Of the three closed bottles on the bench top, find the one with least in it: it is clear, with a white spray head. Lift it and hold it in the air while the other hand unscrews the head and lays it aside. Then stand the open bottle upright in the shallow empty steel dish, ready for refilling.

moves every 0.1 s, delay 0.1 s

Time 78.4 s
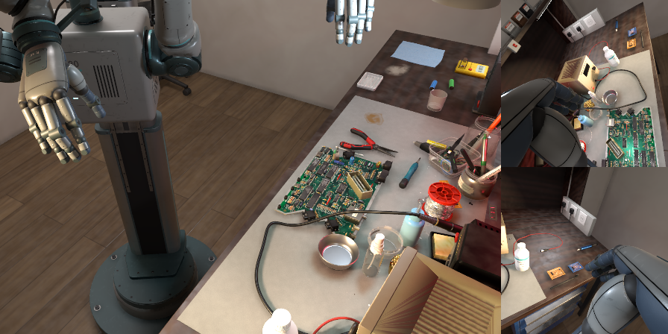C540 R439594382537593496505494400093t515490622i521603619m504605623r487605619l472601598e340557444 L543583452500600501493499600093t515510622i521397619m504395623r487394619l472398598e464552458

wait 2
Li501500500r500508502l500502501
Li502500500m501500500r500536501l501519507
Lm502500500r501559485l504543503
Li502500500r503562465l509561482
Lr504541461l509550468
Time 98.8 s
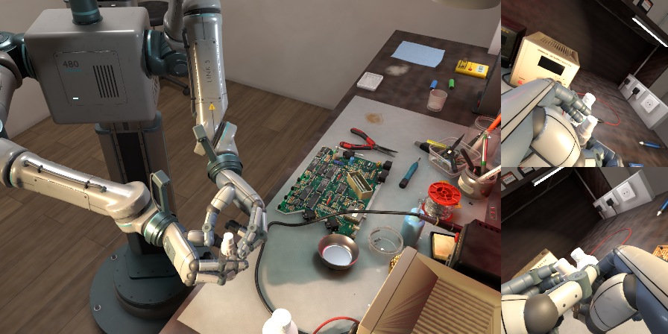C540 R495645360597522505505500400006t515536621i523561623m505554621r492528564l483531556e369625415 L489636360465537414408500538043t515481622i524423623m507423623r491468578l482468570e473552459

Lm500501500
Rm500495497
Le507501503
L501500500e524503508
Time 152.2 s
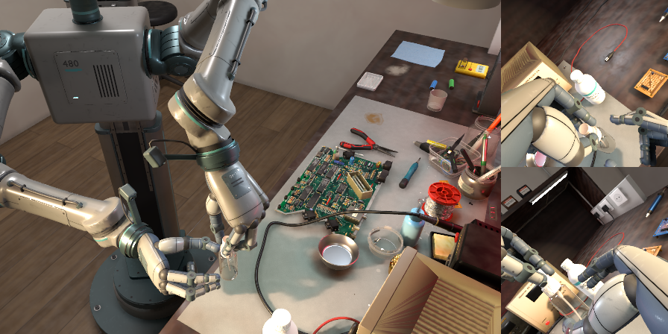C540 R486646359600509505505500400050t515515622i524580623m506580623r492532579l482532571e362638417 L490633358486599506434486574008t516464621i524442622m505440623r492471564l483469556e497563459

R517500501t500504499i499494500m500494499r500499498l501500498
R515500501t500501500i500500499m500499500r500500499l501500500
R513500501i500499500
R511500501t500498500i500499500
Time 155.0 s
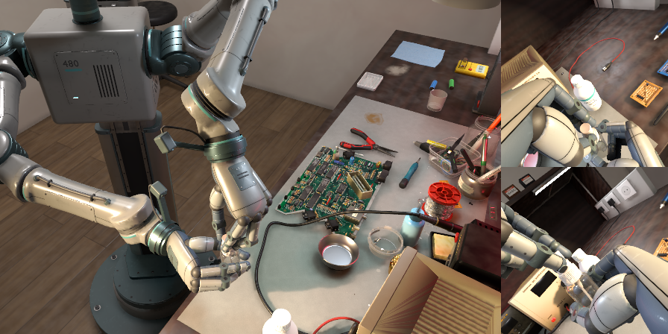C540 R497646360599510505505500400005t516533621i523557621m505549620r492531575l482531567e371637419 L490631358478597495435489575007t515464621i524443622m505440623r492471564l483469556e503565464

Rt501514496i499494499m501499500r500499496 Lt502484494i499506498m500510496r500500499
Rt501513496r500499496l501499496 L500500500t501495498i499501500m500503499r500500499
Ri498490497r500499496l501499496 Lt500501500i500498500m500498500r499500500l499500500
Rr500499496 Lt500503500i500496501m500496500r499500500l499500500
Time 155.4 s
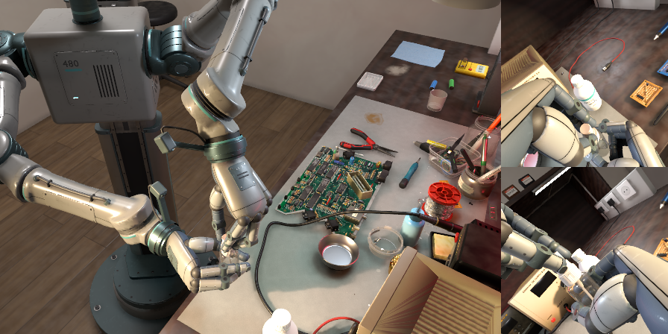C540 R497646360599510505505500400006t514534621i524559622m506550621r492530570l483531563e371637419 L490632358478597495435489575008t515465621i524444621m505440623r492471564l483469556e503565464

Rt503515495i498488497m499496498r500499496l501500497 Lt500504499i500494501m500494500r500500499l501500500
Rt503514496i499489497r500500496 Lt500513500i501483501m500486500r500500503l500499504
Rt503512496i499490497 Li500487500m501490500r500499509l500500506
Rm500497498r499500497l500501499 Lt500508501i500490500l500500507
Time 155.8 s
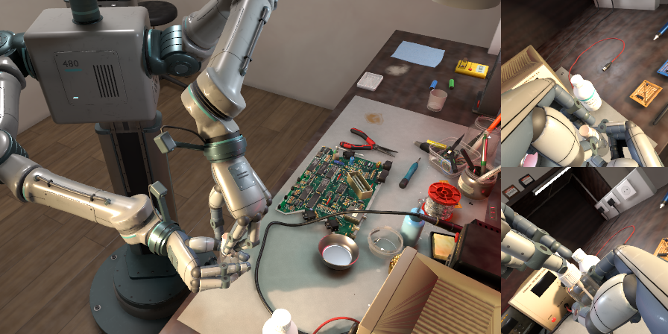C540 R497646360599510505505500400005t514534620i524558622m506550621r493529566l483530558e371637419 L490631358478597495435489575026t515473621i524433624m505430623r492472565l482468557e503565464

Rt504513496i498491497r499500497 Lm501499500l500500510
Li500499500r500498506l500499507
Lr500499503
Lr500499503
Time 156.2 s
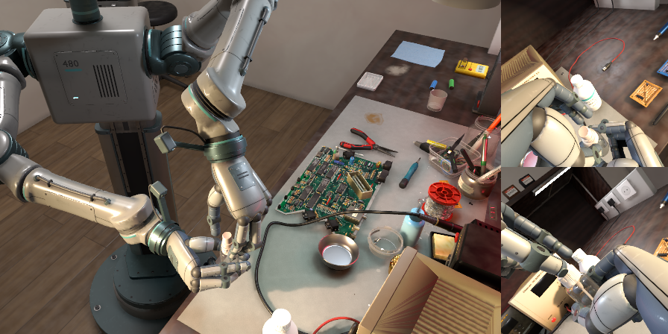C540 R497646360599510505505500400006t514533621i524558622m506550620r492529564l482531557e371637419 L490631358478597495435489575036t515478622i524427623m506426623r491470574l482469566e503565464

Lr500499502l500499502
L501501501495499504500
L503503502490499509500l500500503
R501500500499500501500 L504504503487499511500
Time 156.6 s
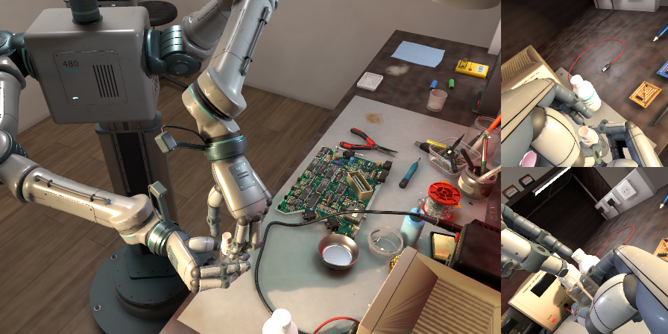C540 R497646359599510505505500400006t514533621i524558622m506550620r492529564l482531557e371637419 L490632358474596490435490575036t515478622i524427623m506427623r492469578l482467569e507567467

R501500500498500501500 L504503503487498512500l500500501
R500500499497500500500 L502503502488498511500
R499500498497500500500t505514495m500498499 L502504502487499511500
R499500499497500500500 L502504502487499511500e517519518
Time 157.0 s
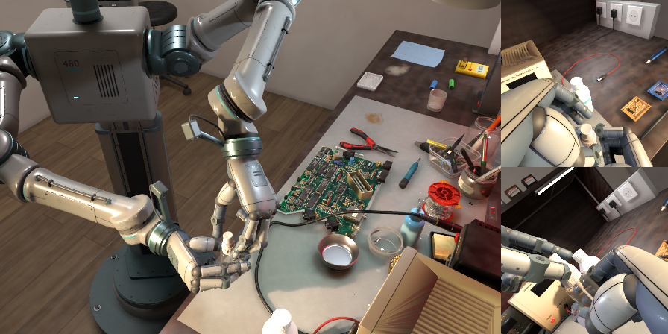C540 R497646359599511505505497400006t514533621i524558622m506550620r492529564l482531557e372638419 L490633359458586472435493576036t515478622i524427623m506427623r492468578l482468570e517575476

R500500499496500500500 L503504503488499511500l501500501
R500500499496500501500 L502504502488499511500
R500500499497500501500 L502505502488498511500
R499500498498500500500 L502506502487498511500e518538515
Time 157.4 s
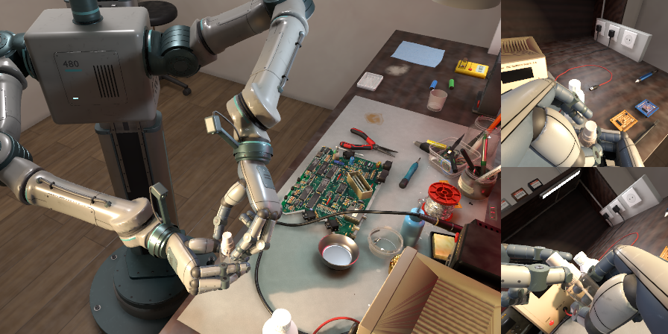C540 R497646359599512504505492400005t515533620i524558622m506550620r492529564l482531557e372640420 L491634359446573458435495576036t515478622i524427623m506427623r492468578l482468570e522582481

R500501499498500500500 L501505502487499511500e520558515
L501505502489499511500e516566513
L502505501490499510500e510561513
L501505501490499508500e504549510
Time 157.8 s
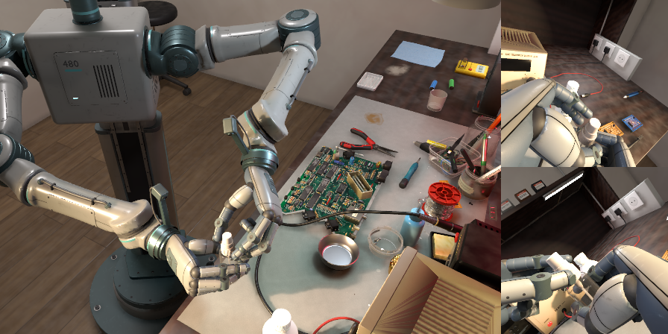C540 R497646358599512504505489401005t515533620i524558622m506550620r492529564l482531557e372641420 L491635360436554445434498575036t515478622i524427623m506427623r492468578l482468571e530604488

R499499500 L501504501492499507500e500534507
L501502501495499504500e500514505
hold
L499500500
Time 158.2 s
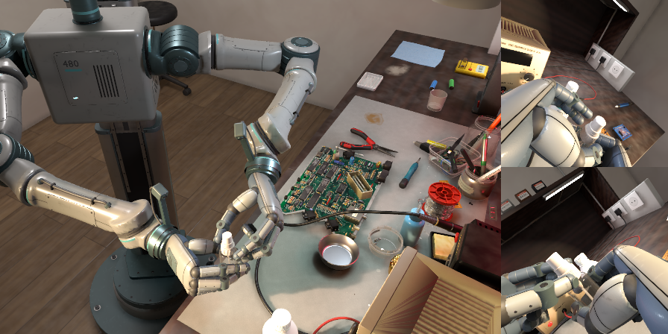C540 R497646358599512504505489401005t515533620i524558622m506550620r492529564l482531557e372641420 L491635360432541439433500574036t515478622i524427623m506427623r492468578l482468571e531619491

hold
Rt504513497i497490497
Rt504516495i497488496m499497499 Lt500495500i500506500m500505500
Rt505523491i497485495m499494497 L499499501
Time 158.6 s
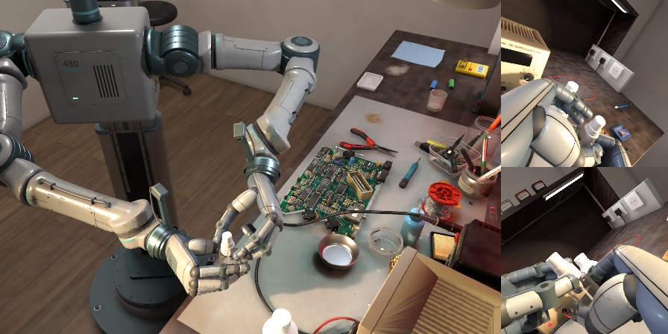C540 R497646358599512504505489401006t516533621i523558622m506550620r492529564l482531557e372641420 L491635360432541439433500574036t515478622i524427623m506427623r492468578l482468571e531619491

Rt505524490 L497498502t500495500i500507500m500505500
Rt504524490i497484494m499493496 L497498502t500496500i500507500m500505500
Rm499494497 Lt500496500i500506499m500505500
Lt500496500m500502500
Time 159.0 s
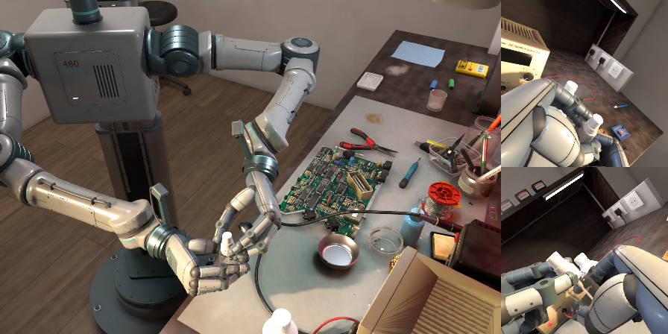C540 R497646358599512504505489401003t515535620i523557622m505548620r492529564l482531557e372641420 L490635361432541439433500574023t515472622i524435623m506433623r492468578l482468571e531620491

Rt505524490i498484494m500493496 Lt500495500i499500500m500499500
Rt506528487i498483493m500491495 Lt500500499m500501499
Rt507531485i498481493m500489494 Lt501487495i499507498m499510496r500501498l500500499
Rt506532484i499479492 Lt503473487i498516495m499517493r500501496l501501496
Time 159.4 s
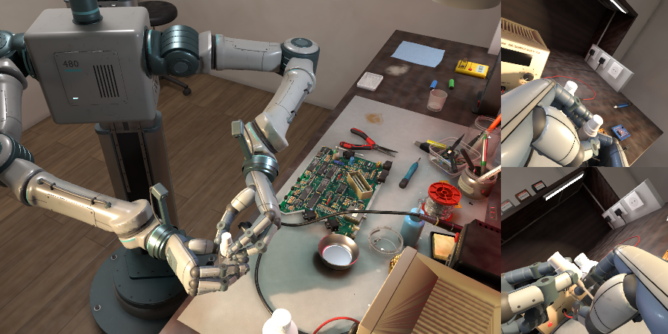C540 R497646358599512504505489401002t515535620i520556621m504548619r492529564l482531557e372641420 L490635360432541439433500574021t515469622i524435623m506432623r492468578l482468571e531620491

Rt506531484 Lt505464481i497522493m499521491
Rt504524489i497483493m499494496l501500500 L500501500500499500500t505467484i497517495m499518493r500501496l502501496
L499501500501492500500t505470485i498514496m499516494r500501496l502500496
Rt505528487i496482492m498492495 L498501501501484500500t505466482i497516495m499517492r500501496l502500496
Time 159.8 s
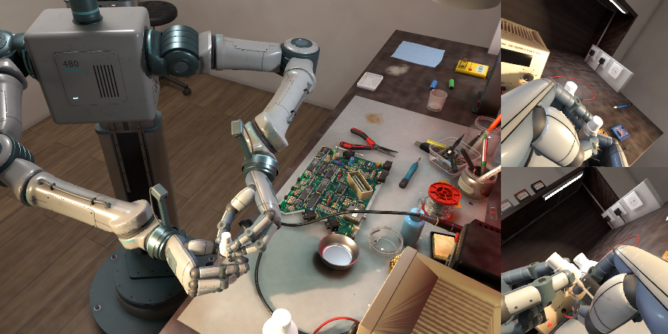C540 R497646358599512504505489401001t516536619i524556621m507547619r492529564l482531556e372641420 L490635360433541438432500573015t515467621i523438623m506436622r492470574l483469566e531619491

Rt505531485i496480492m498490494 L498500502500480500500t505465481i497518494m500519491r500501496l501501496e501476492
Rt504527488i498482493m498491495 L498499502499481500500t505466481r500501496l500501496e500472487
Rt503521492i501484494m499495497 L498500501499488500500t505467482m499520490r500501496l500501496
Rt504524489i499480492m500494496 L499500500m498521490r500501496
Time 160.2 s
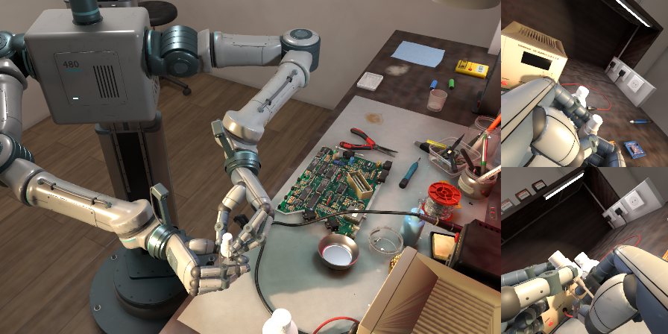C540 R497646359599512504506489401001t516536619i521557622m505547619r492529563l482531556e372641420 L489635361451541423416500554014t515465620i524437623m508435623r492471570l483470561e531610487

Rt504528487i498479491m500492495 Lt505468483r500501496l501499498
Rt505530485i496478491m499490494 Lr500500496
Rt504529486 L501500500500498500500
Ri495480491 L500500500500491500500e498485490
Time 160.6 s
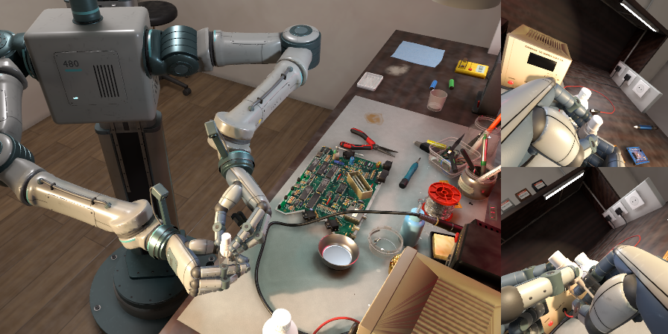C540 R497646358599512504506489401000t516537619i524556621m505547619r492529563l482531556e372641420 L489635361452541422415500552014t515466620i524438623m509435623r492472567l484469558e530610487

Ri494480491 L498500500500485500500r500500497l500500499
L498500500500488500500
hold
Lt507468483m496523489l500500501
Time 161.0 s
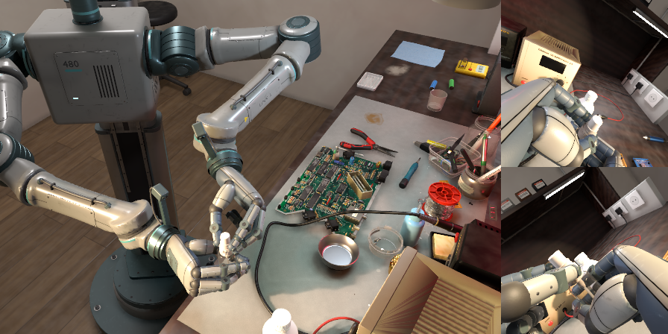C540 R497646358599512505506489401000t516537619i524554621m505547619r492529563l482531556e372640420 L489635361464541416408500540014t514466620i524438623m509434623r492472565l483469556e529602482

hold
L502500499500498500500
L501500499500491500500t508467482m493523488
L500500500500485499500
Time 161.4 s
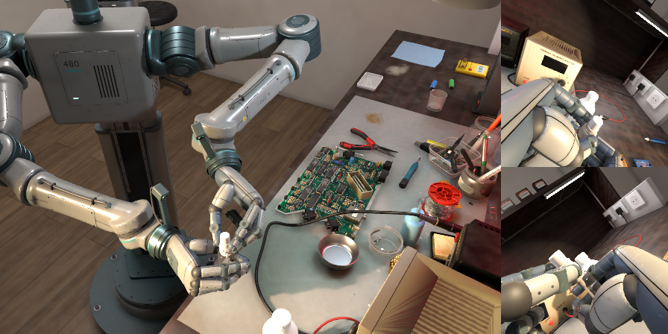C540 R497646358599512505506489401000t516537619i524554621m505547619r492529563l482531556e372641420 L489635361464541416408499539014t514466620i524438623m512435623r492472564l483469556e529602481

L500500500500488499500
L502500500500494500500
L504501500
hold
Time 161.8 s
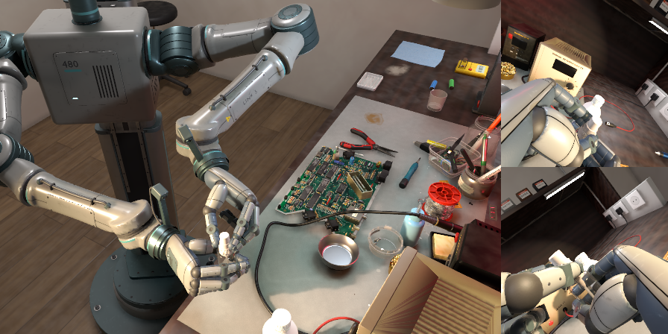C540 R497646359599512505506489401000t516537619i524554621m505547619r492529563l482531556e372640420 L488635361476541412403499525014t514466620i524438623m510434623r492472564l483469556e525594474

Rt503526488i495483493m500491494 Lt507475488i498513496m495520490
Rt503523491i496485494m500492495 Lt502491497i499505499m498506498r500500499
Rt502521492i495485494m500493496 Lt500501500i500499500m501499500r500501500l500500499
Rt502520493i493485494m500494497 Lt500503500i500496500m502497500r499500500l500500499
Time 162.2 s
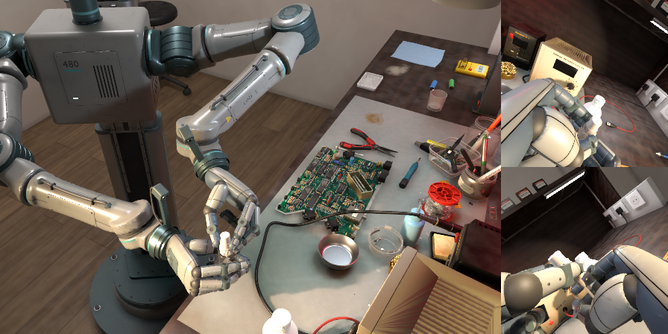C540 R497646358599512505506489401000t515537619i527555621m506547619r492529563l482531556e372640420 L489635361477541412403499525016t514467620i524438623m509434624r492472564l483469556e525594474

Rt502519493i495485494m499495497 Lt501504500i500494500m502495499r500499500l500500501
Rt502518494 Lt501513500i500485500m499489499r500500503l500500502
Rt502517494m498496497 Lt501514501i500489500m497492500r500499508l500500507
Ri497486495 Lt501514501m497495500l500499511
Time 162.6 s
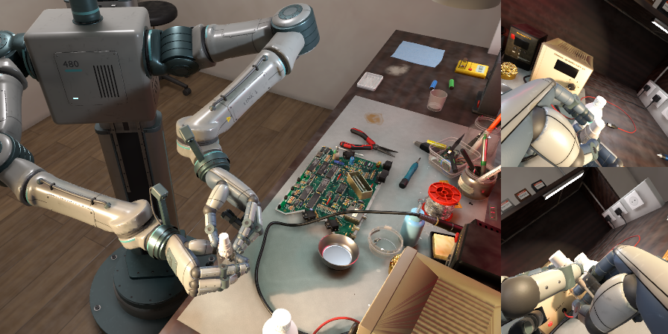C540 R497646358599512504506489401000t515536620i523554621m505548620r492529563l482531556e372641420 L489635361478541411403499524034t514476621i524428623m510426623r492472566l483469557e525594474

Rt502511497i498492497m500499499 Lt500504501m497499500r499498508l500499507
Rt502510497 Lt500498501r499498505l499499505
Rm500499500 L500499500499501500500r499498504l499499504
Rt503512497 L500497500497504500500r500499503l500499502
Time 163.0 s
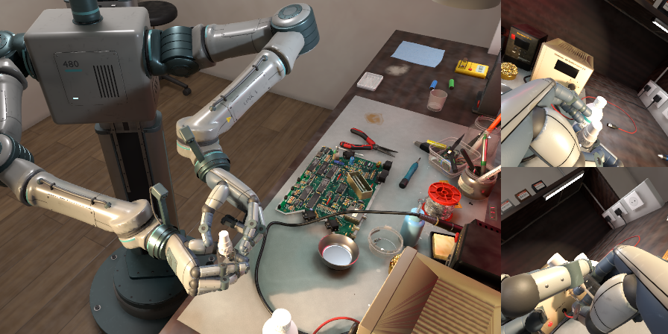C540 R497646358599512504505489401002t514534620i523555621m505548620r492529563l482531556e372641420 L489635361478541411403500524044t515483622i524424623m507424623r491470575l482468566e525594474

L500494501496507501500l500499504
L501492501494510503500
L502491501492512504500
L503492501491513504500
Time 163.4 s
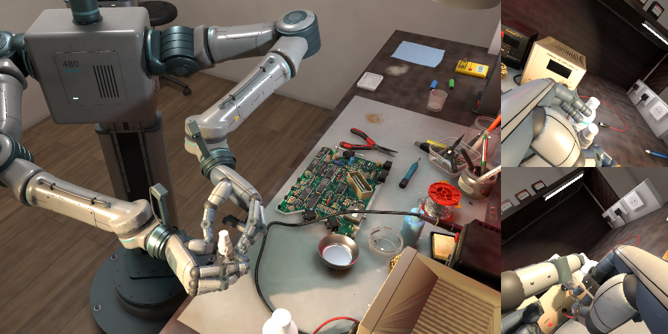C540 R497646358599512504505489401003t514534621i523555621m505549620r492529563l482531556e372641420 L489633361468535412406499534042t515481622i524424623m507424623r491469578l482468569e528600480

L503493501492513504500
L504493501492514505500
L504493501492514506500
L504494501492513505500
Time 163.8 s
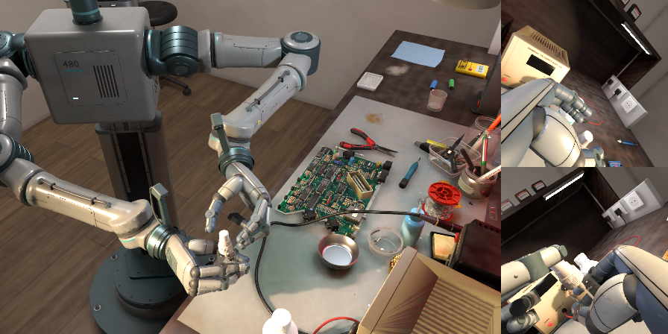C540 R497646358599512504505489401003t514534621i523555621m505549620r492529563l482531556e372641420 L490629361449521417415498552042t515481622i524424623m507424623r492469578l482467570e531617491

Rt504513496i498491497 L504495501492512505500
L504495501493511505500
L503495501494510504500
L502496500495509504500
